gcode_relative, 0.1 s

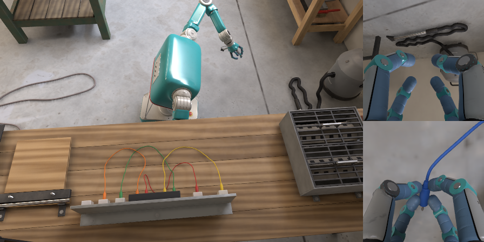R 226 -420 69, 0 0 -100, 62 -78 0, 14, tips 0 -12 122, 16 0 122, 0 16 122, -14 0 121. L 529 302 555, 64 -15 -76, -37 80 -47, 32, tips 0 23 123, 23 0 123, 0 -23 123, -23 0 123. Base. Camera 134 -1095 2015, -1 48 -88, 100 5 1

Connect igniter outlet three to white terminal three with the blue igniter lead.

T1 G91 G1 X0.0 Y0.0 Z0.0 A0.0 B0.0 C0.0 S0.0
T2 G91 G1 X0.0 Y0.0 Z0.0 A0.0 B0.0 C0.0 S32.6
M100 (base) -1.3 0.5 -0.4
